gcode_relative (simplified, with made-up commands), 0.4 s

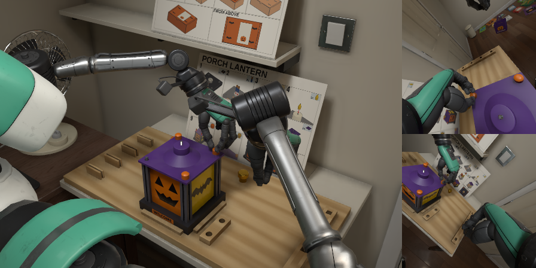R 413 -252 1115, 0 1 -100, 98 20 0, 0, tips 15 40 124, 24 48 125, 6 49 124, -10 42 61, -21 40 54. L 563 -51 1030, 0 0 -100, -18 98 0, 7, tips 15 -35 124, 24 -55 125, 7 -59 125, -9 -41 62, -21 -39 57. Base. Camera -119 -508 1556, 69 51 -52, 59 -81 0

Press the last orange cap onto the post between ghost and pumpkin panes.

T2 G91 G1 X0.4 Y2.2 Z10.9 A0.0 B0.0 C0.5 S37.8
T2 M100 (thumb) -0.1 12.9 1.0
T2 M100 (index) -0.1 -16.6 -0.1
T2 M100 (middle) 0.0 -12.7 0.0
T2 M100 (ring) 0.1 0.2 2.2
T2 M100 (little) -0.3 0.0 2.1
